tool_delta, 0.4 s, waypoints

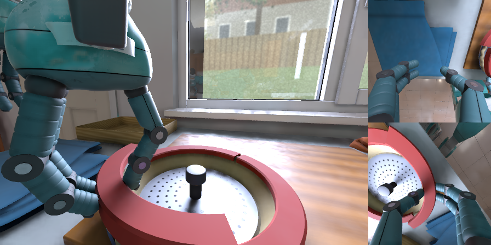R -70 83 120, 0 100 0, -81 1 -58, 19, tips 0 -18 145, 12 18 146, -12 17 146. L -277 14 247, 0 100 -1, 96 0 -30, 43, tips 0 30 145, 12 -30 147, -12 -29 147. Base. Camera 175, 0 20 98, 100 0 0

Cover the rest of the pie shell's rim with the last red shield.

R500503507500500498485t500514495i500490497m500488496 L500500500500500500499t500499500i500501500m500500500 B500500500
